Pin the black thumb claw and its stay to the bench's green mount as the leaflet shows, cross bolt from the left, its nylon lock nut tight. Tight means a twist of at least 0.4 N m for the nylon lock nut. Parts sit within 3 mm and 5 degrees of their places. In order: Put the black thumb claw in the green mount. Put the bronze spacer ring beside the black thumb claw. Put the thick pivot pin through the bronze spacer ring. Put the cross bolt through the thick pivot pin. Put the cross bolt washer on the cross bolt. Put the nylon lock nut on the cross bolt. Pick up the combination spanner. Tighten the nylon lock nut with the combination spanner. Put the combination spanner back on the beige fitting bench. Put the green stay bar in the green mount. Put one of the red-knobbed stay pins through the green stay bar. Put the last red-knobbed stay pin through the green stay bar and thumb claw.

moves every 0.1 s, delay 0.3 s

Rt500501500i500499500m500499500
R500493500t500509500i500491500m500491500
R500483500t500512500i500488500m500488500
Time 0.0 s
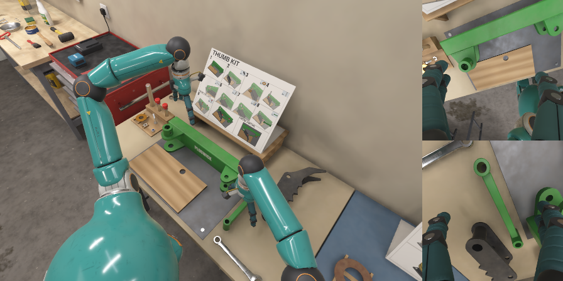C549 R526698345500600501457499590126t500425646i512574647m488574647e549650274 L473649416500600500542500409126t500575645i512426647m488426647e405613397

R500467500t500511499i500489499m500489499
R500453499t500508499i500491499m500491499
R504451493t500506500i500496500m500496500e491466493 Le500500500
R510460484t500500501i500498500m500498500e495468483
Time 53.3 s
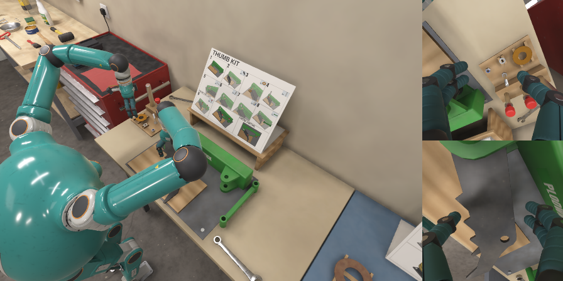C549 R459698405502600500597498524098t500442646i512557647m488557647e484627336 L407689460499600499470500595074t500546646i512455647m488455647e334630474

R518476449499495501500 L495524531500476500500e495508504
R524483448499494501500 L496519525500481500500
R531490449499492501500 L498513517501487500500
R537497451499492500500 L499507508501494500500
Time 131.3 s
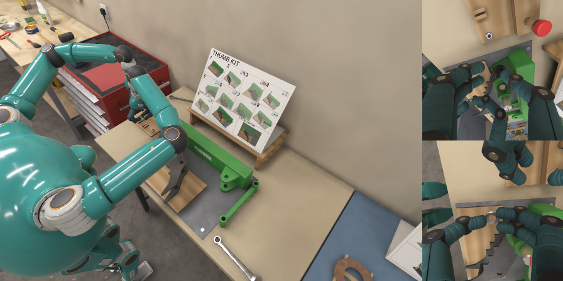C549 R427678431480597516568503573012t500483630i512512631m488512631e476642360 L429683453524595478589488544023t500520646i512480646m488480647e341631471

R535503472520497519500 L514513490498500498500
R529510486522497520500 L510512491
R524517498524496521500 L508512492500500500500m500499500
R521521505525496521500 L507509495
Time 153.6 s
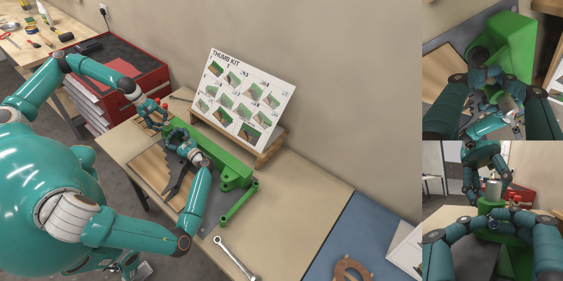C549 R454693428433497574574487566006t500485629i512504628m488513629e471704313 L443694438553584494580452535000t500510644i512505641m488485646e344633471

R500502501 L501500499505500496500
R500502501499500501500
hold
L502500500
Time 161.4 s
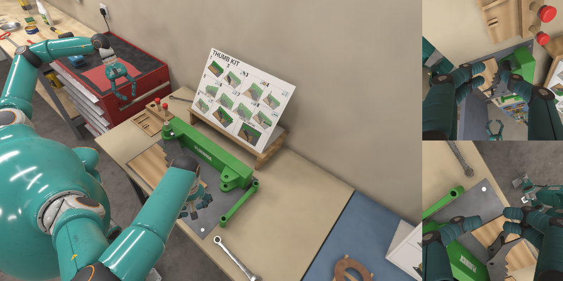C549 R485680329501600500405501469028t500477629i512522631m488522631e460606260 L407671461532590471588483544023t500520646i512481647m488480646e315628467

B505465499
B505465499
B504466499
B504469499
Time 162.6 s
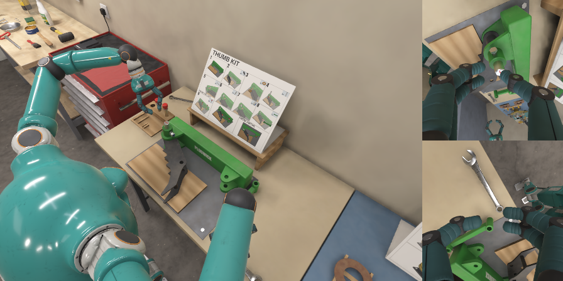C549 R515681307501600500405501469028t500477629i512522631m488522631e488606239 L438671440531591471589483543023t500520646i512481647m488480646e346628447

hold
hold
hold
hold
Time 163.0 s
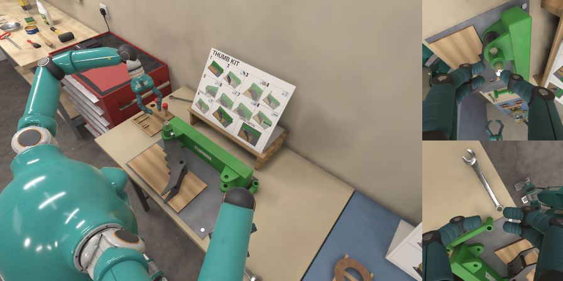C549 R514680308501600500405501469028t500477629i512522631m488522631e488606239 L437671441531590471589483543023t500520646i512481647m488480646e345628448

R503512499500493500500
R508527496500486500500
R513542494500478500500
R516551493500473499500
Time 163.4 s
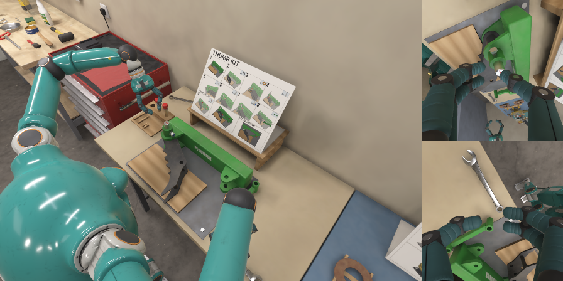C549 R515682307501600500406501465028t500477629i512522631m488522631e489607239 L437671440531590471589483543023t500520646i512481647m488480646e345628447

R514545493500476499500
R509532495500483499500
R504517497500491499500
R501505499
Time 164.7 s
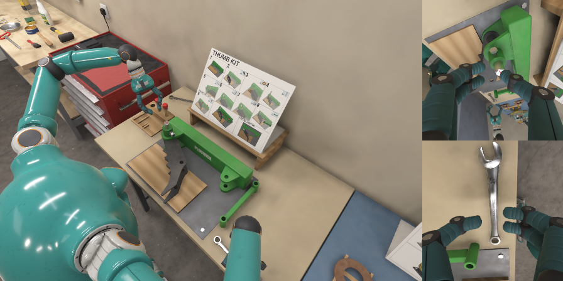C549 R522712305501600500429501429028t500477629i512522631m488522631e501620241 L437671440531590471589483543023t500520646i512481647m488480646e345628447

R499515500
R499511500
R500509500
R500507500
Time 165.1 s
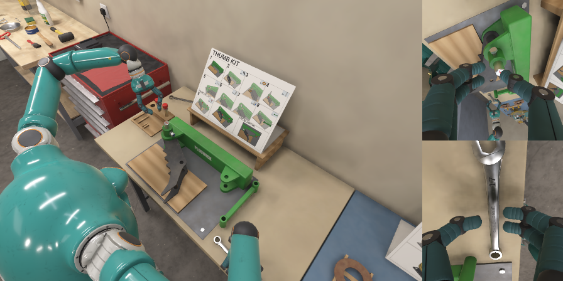C549 R521722305501600501429501429028t500477629i512522631m488522631e505627242 L437671440531590471589483543023t500520646i512481647m488480646e345628447

R500504500
R500502500
hold
Rm500501500
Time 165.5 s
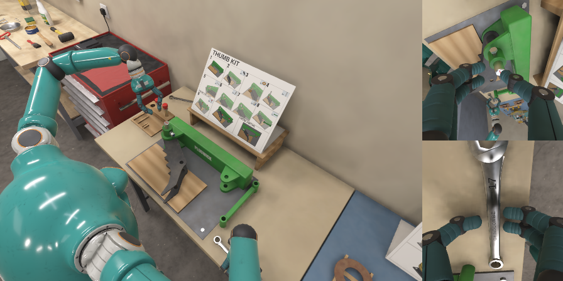C549 R521725305501600501429501429028t500477629i512522631m488522631e506629242 L437671440531590471589483543023t500520646i512481647m488480646e345628447

Ri500501500
Rt500505500i500496500m500496500
Ri500495500
Rt500505500m500495500
Rt500503500i500495500m500495500
Rt500502500i500500501m500496500
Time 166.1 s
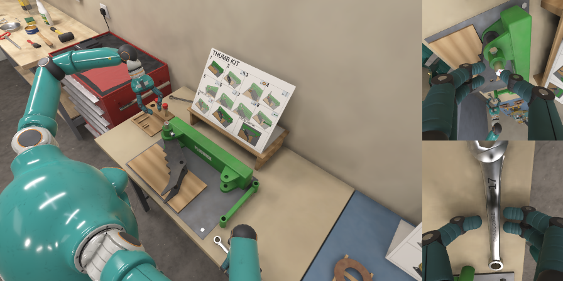C549 R521725305501600501429501429024t500479629i512520630m488520630e506629242 L437671440531590471589483543023t500520646i512481647m488480646e345628447

Rt500503500i500501500m500496500
Rt500503500m500500501
Rt500499500i500499500m500499500
Rt500501499i500497499m500498499
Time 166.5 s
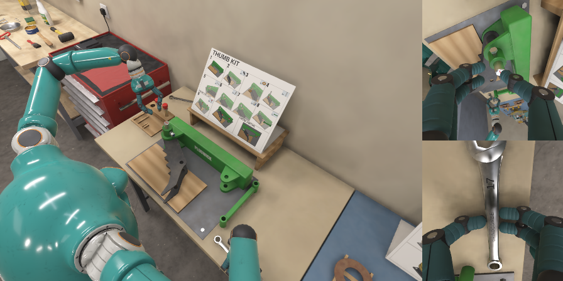C549 R521725305501600501429501429015t500483629i512517630m488515630e506629242 L437671440531590471589483543023t500520646i512481647m488480646e345628447

Rt500503497i500495498m500496498
hold
Rt500504498i500496499m500496498
Rm500496499
hold
Rm500496499
Rt500505498i500496498m500495498 L500502500
R500499500t500507497i500494498m500493497 L501512502
R500497500 L502524505
R500495500 L503534505
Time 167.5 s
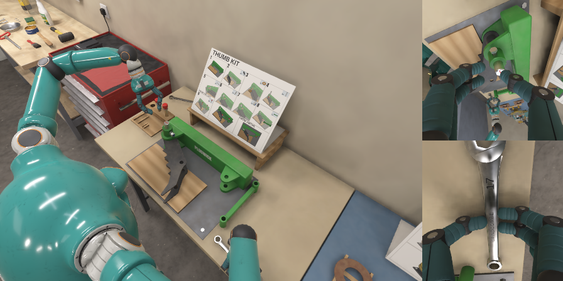C549 R521725305501600501429501429013t500484628i512514630m488514630e506629242 L437671440531590471589483543023t500520646i512481647m488480646e345628447

R500492500t500504498i500496499m500496499 L505540503
R500489500t500502499i500498499m500498499 L507535498
R500485500 L508526494
R500479500 L507516494
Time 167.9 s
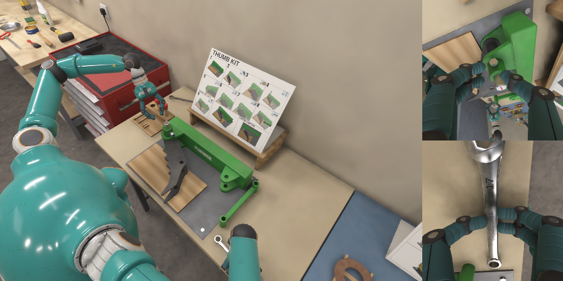C549 R521723305501600501429501429012t500484629i512513630m488513630e505627242 L438685442531590471589484543023t500520646i512481647m488480646e346633449

R500473501501500501500t500503498m500497498 L505510496
R499462502t500504498i500497499 L502505498
R497454503m500496498
R496448505500501500500t500506497i500496498m500495498
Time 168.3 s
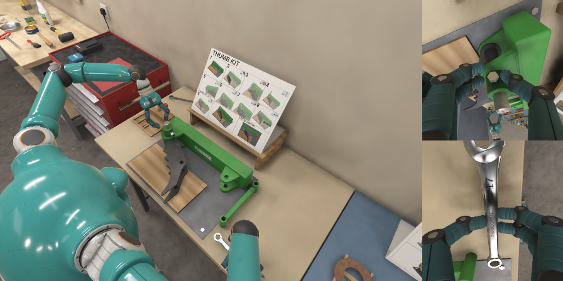C549 R521714305501600501429501429012t500484629i512513630m488513630e501621241 L441693440531590471589483543023t500520646i512481647m488480646e349637450

R494448506500505500500 L500500500
R490457510500513501500t500507496i500495497m500494497
R486469514500521501500
R483480517500527501500
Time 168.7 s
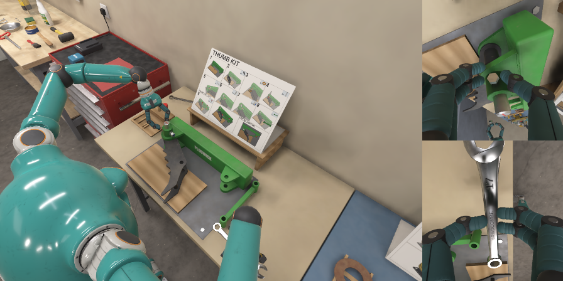C549 R519693307501600501427502432012t500484629i512513630m488513631e493611240 L441693440531590471589483543023t500520646i512481647m488480646e349637450

R480486519500532501500t500508496i500493497m500493496
R479489519500534501500
R480489519499534501500t500509495i500493496m500492496
R480488520499535501500e543556518
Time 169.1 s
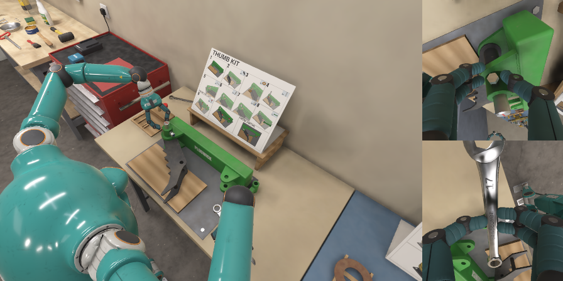C549 R512682314501600501406501465011t500485629i512513630m488513631e496613241 L441693440531590471589483543023t500520646i512481647m488480646e349637450

R480489519500534500500e539552527
R479488521500534500500e532536535 Le501500500
R480489521500535501500
R483490525499534500500e521510541
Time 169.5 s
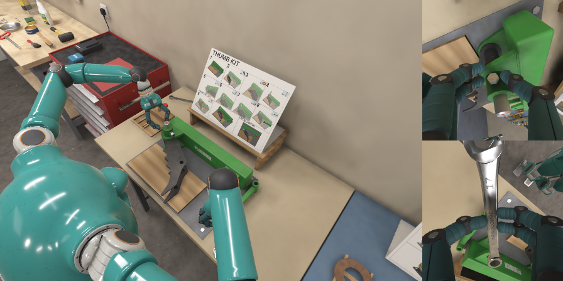C549 R503677322501600501401501516011t500485630i512513631m488513631e511633249 L442693440531591471589483543023t500520646i512481647m488480646e349637450

R487492531499534500500e517500545
R492493538500535501500e512492544
R496494542500535501500e508487542
R498496543500535500500e506490544
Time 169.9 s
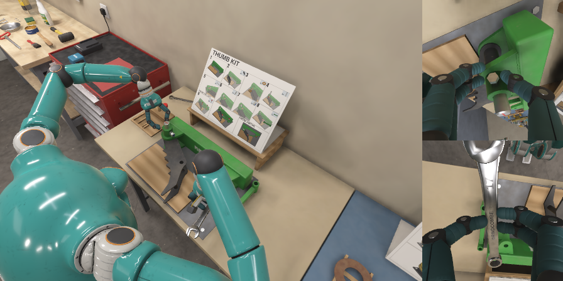C549 R495673333501600501422500563011t500485630i512513631m488513631e521638267 L441693440531591471589483543023t500520646i512481647m488480646e349637450

R498495544501534500500e502488541
R498495544501534500500e500489541
R498495543501534499500e498492541
R498497544501534500500 L500502500500500501500
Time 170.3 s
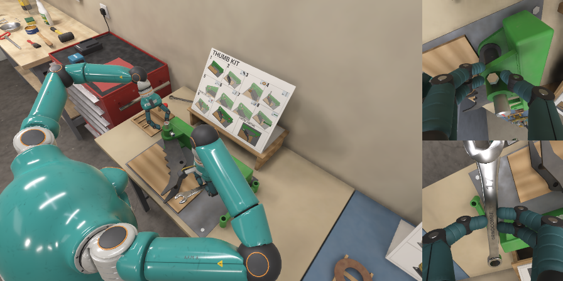C549 R494671352500600500465500594011t500485630i512513631m488513631e523633287 L441693440531591471589484543023t500520646i512481647m488480646e349637450

R497494544501533501500
R495496540502531505500 L500500500
R492496536505528511500
R489497531508522519500
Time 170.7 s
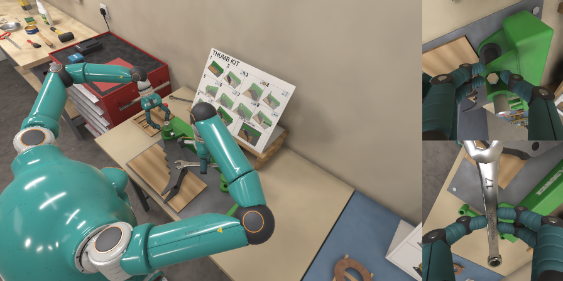C549 R492669372500600500515500599011t500485630i512513631m488513631e521630305 L442693440531591471589484543023t500520646i512481647m488480646e349637450

R487499527510518524500 L500500499
R485500524511516527500
R484499524510515529500
R485499525509514531500
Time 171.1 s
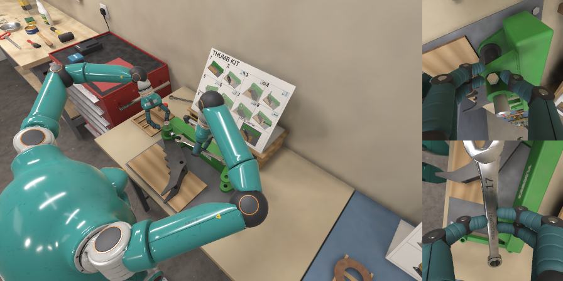C549 R487668386476596513549501587011t500485630i512513631m488513631e521635310 L441693440531591471589484543023t500520646i512481647m488480646e349637450

R484500525508513532500
R485501526506514531500
R487502527504514530500
R490505531503517530500
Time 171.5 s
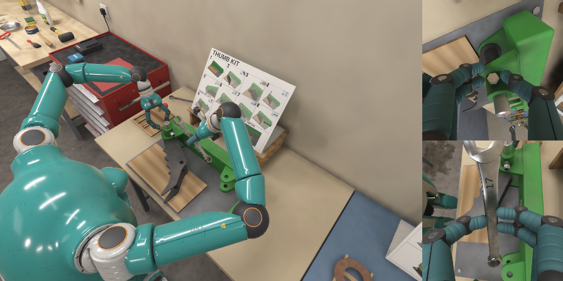C549 R479667398441573533563517575011t500485630i512513631m488513631e523648308 L441693440531591471589484543023t500520646i512481647m488480646e349637450

R493507534502519528500
R495508536501520528500
R495509536500519527500
R495509533500516525500
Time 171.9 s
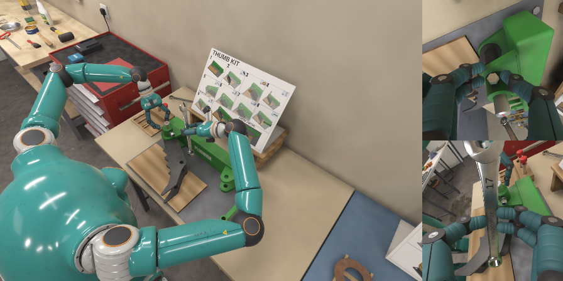C549 R474668412426541553567544560011t500485630i512513631m488513631e522663309 L441693440531591471589484543023t500520646i512481647m488480646e349637450

R493508530501513522500
R491507523501508514500
R490506517501504507500
R492505510
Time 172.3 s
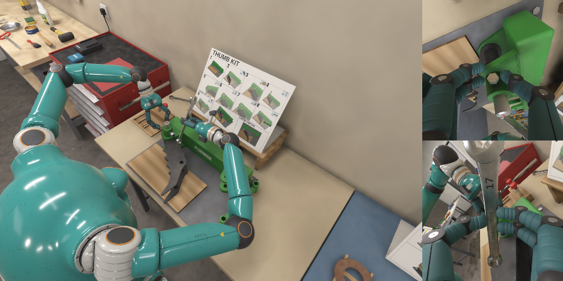C549 R472671427430513570558569544011t500485630i512513631m488513631e517678313 L441693440531591471589484543023t500520646i512481647m488480646e349637450

R494503505500500500500
R497501502
hold
hold
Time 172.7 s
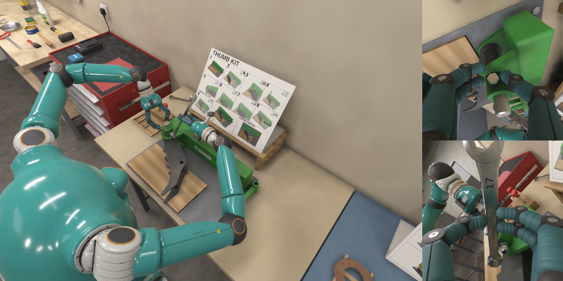C549 R468673432432508573554572543011t500485630i512513631m488513631e514682316 L441693440531591471589484543023t500520646i512481647m488480646e349637450

R500500500
L500500500501500499500
L501501499503500497500
L502502497505500495500
L502502496506500494500
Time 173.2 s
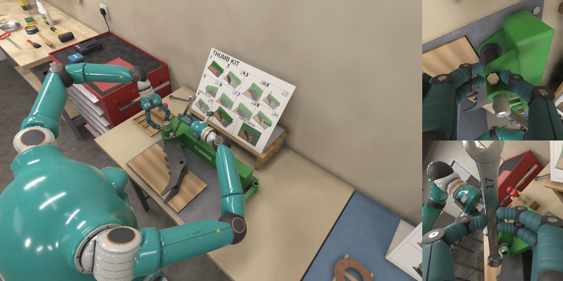C549 R468673432432508573555572543011t500485630i512513631m488513631e514682317 L442694440531591472589483543023t500520646i512481647m488480646e349637450

L502502496506500494500
L501501497504500496500
hold
L500500501
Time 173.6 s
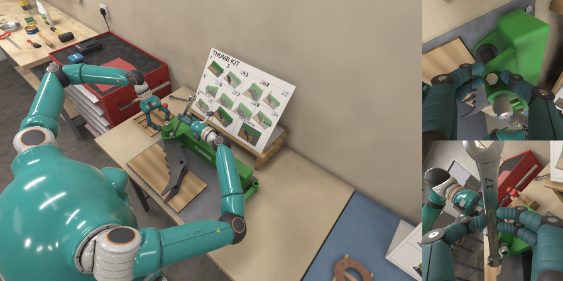C549 R468673432432508573555572543011t500485630i512513631m488513631e514682317 L443694438538590479587472541023t500520646i512481647m488480646e346637449

hold
Lt500495500i500504500m500504500
Li500505500
Lt500495500i500505500m500504500
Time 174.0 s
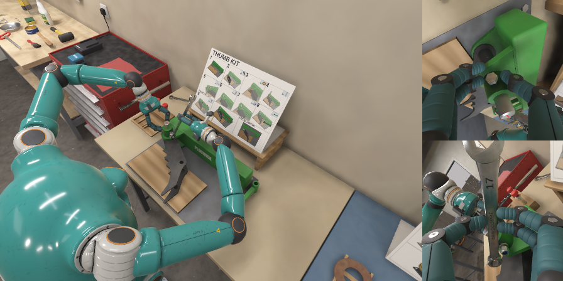C549 R468673432432508573555572543011t500485630i512513631m488513631e514682317 L443694438540590480586471541023t500520646i512481647m488480646e345637449

Lt500495500i500505500m500504500
Lt500499500i500505500m500499500
Li500505500m500499500
Li500506500
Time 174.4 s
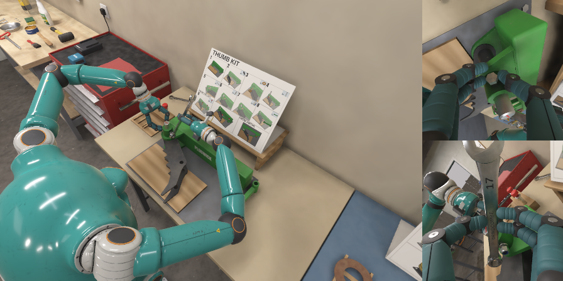C549 R468673432432508573555572543011t500485630i512513631m488513631e514682317 L443694438540590480586471541013t500515646i512487647m488483647e345637449

Li500506500
Lt500494498i500503499m500504499
Lt500484493i500509495m500512496
Lt500476487i500515491m500519492
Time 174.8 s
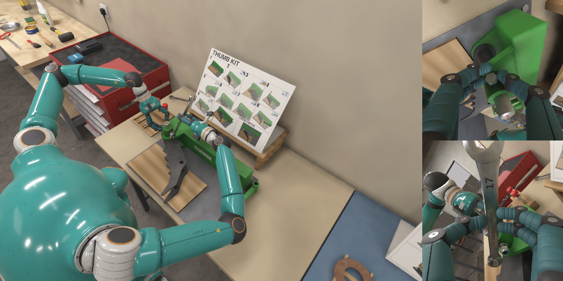C549 R468673432432508573555572543011t500485630i512513631m488513631e514682317 L443694438540590480586471541011t500515646i512493647m488482647e345637449

Lt500476486i500516491m500522490
Lm500523490
Rt500508496i500492496m500491495 Lt500478488
Li500508496
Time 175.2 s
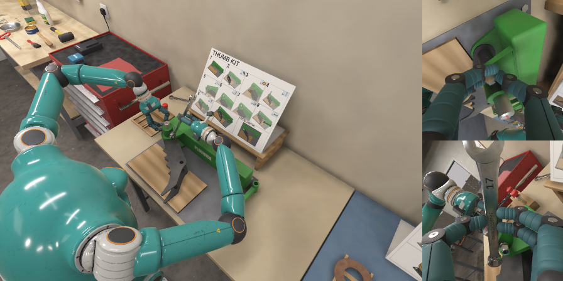C549 R468673433432508573555572543011t500485630i512513631m488513631e514682317 L443695438540590480586471541000t500510644i512503641m488483646e345637449

hold
hold
L499500500497500503500e505497500
L500500500495500505500
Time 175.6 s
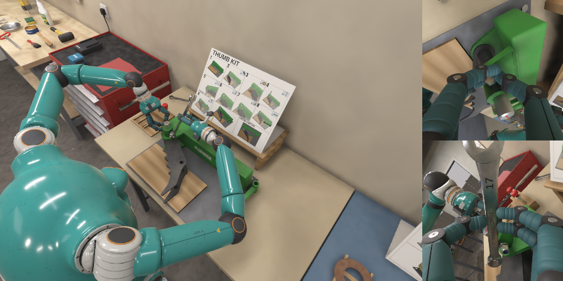C549 R468673433432508573555572543011t500485630i512513631m488513631e514682317 L443695438540590480586471541000t500510644i512504641m488483646e345637449

L500500500491500508500
L500501500488500511500
L501500500487500512500
L501500500488500512500
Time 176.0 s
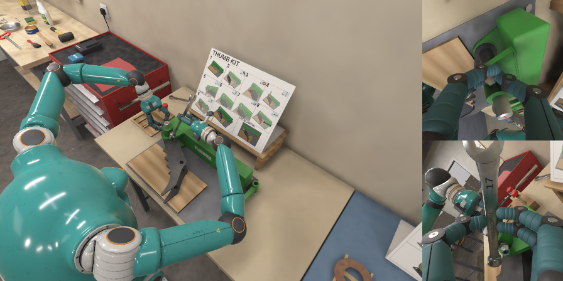C549 R468673432432508573555572543011t500485630i512513631m488513631e514682317 L443695439533591473588480543000t500510644i512504642m488484646e349636450

L500500500491501509500
L500500499494500507500m500524489
L500500499497500504500
hold
